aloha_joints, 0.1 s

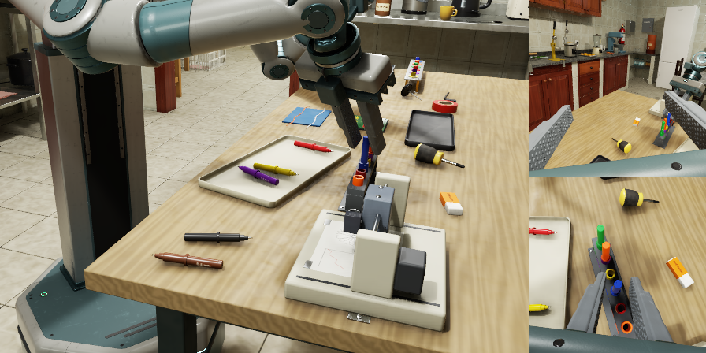R joints 70 -3 -51 49 -103 86 -60, 724 149 90, -11 55 -83, 98 21 1, 32. L joints -18 40 60 132 -84 59 -10, 454 498 297, 93 -37 -7, -35 -92 19, 128. Torso joints 657. Camera 1251 -439 348, -74 55 -38, 59 81 3
[-0.321, 0.690, 1.054, 2.299, -1.467, 1.030, -0.174, 1.00, 1.227, -0.058, -0.886, 0.850, -1.790, 1.504, -1.043, 0.25, 0.657]

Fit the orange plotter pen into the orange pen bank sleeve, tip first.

[-0.321, 0.690, 1.055, 2.299, -1.467, 1.030, -0.174, 1.00, 1.258, -0.062, -0.883, 0.899, -1.778, 1.534, -0.976, 0.25, 0.657]
